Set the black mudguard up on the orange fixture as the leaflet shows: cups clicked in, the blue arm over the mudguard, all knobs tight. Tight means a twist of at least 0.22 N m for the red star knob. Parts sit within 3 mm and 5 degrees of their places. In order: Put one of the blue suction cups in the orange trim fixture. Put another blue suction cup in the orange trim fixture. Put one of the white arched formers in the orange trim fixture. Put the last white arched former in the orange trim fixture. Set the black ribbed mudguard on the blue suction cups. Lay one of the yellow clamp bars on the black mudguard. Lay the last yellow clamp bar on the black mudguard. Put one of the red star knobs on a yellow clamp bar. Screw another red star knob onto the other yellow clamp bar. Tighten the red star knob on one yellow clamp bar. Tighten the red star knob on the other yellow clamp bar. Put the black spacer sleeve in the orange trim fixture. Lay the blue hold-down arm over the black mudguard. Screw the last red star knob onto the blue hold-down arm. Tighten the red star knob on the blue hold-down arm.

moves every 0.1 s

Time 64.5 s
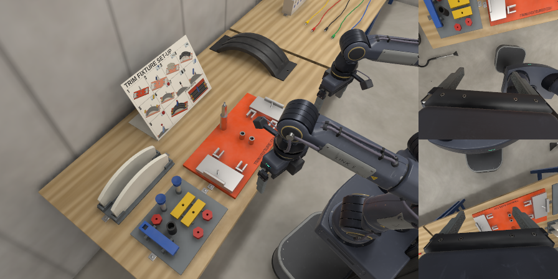C553 R605677419500600500421500439110e683623410 L549666341500600500579500561110e617623305

R501499500 L502499500
R501497500 L502496500
R502490499e500491500 L501490499e500491500
R502481499e501482500 L501482499e500482500
R502474499e500477500 L501475499e500477500
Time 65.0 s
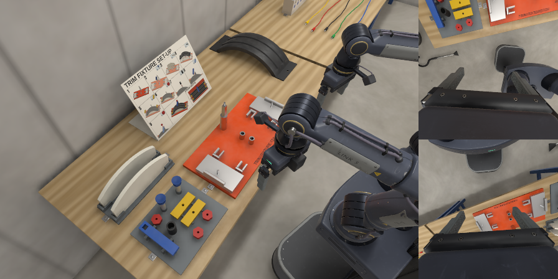C553 R605671419500600500421500439110e683620410 L549660341500600500579500561110e617620305

R501474500e499478500 L502473500e499478500
R501476500e500478500 L501475500e499478500
R501482500e500478500 L501482500e501478500
R502491500e501484500 L502491500e502485500
hold
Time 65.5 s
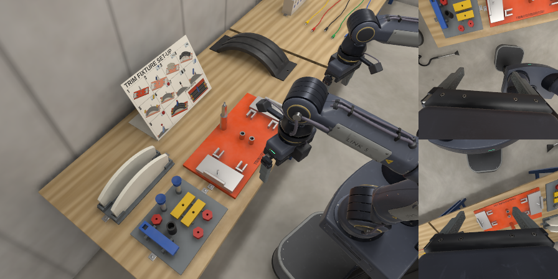C553 R605662419500600500421500439110e683609410 L549651341500600500579500561110e617609305

hold
hold
hold
hold
R501499499 B504503503
B513509510
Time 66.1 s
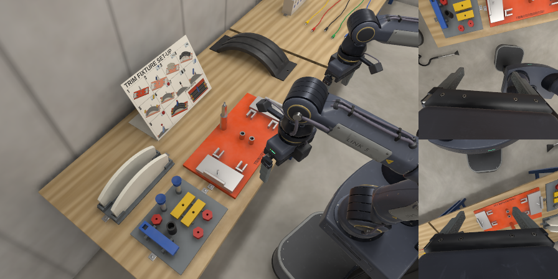C553 R605662419500600500421500439110e682609410 L549651341500600500579500561110e616609305

B524516519
B533524527
B541530533
B548535538
B550537541
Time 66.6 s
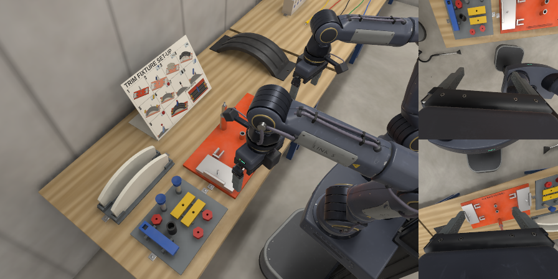C553 R576662418500600500427500431110e654609417 L529651335500600500573500569110e600609306

B552539543
B550537541
B549536540
B543532536
B536526529
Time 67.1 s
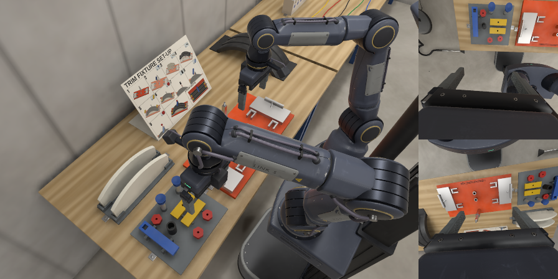C553 R535662411500600500438500421110e613609422 L500651322500600500562500579110e575609304

B525518520
L506497500 B516511513
hold
hold
hold
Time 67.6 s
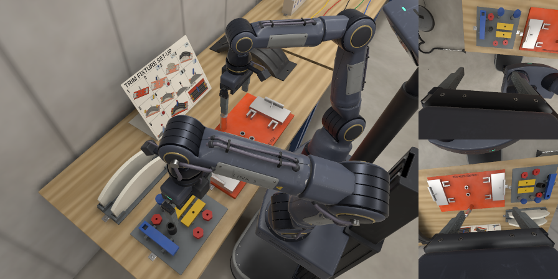C553 R525662408500600500442500419110e602609423 L494651318500600500558500581110e569609303

hold
hold
hold
hold
R505506517500494502460 L499508509
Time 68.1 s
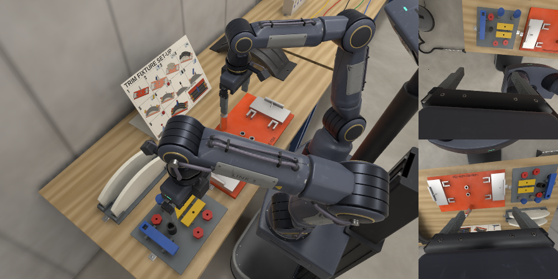C553 R524662408500600500442500419110e601609422 L493651318500600500558500581110e569609303

R509513535499487504500 L495519520500500500460
R511516547499484505500 L491530532500500500460
R511517549499483506500 L488537540500500501460
R511517549499483506500 L487542543500500501460
R512518550499482505500 L486544544500500500473
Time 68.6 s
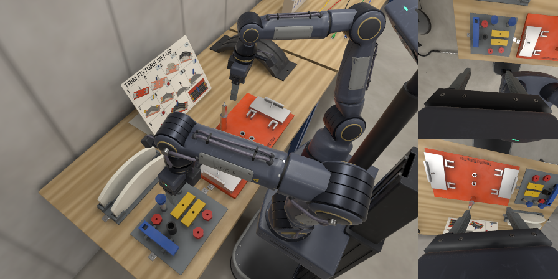C553 R529671431491600497466494406076e612609431 L488668334500600499558500581073e559609302

R512518550500482505500 L486544545
R511517549500482506500 L486543545
R512517550499482506500 L486544545501500501500
R512518548499482506500 L486544544
R512518548500482506500 L486544544
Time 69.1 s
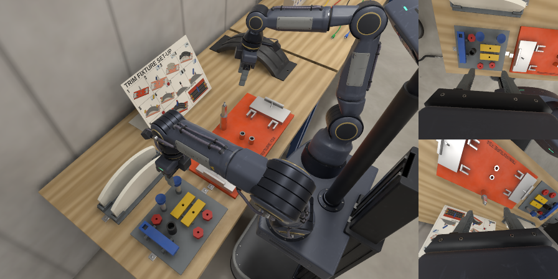C553 R534680457483598491500491400070e618611438 L480692358501600499558500581060e535613306

R512517549500482506500 L486545542
R511517550499482506500 L487549537
R511517548499482505500 L490551529
R512518549500482506500 L494547518
R512517547500482506500 L498536508
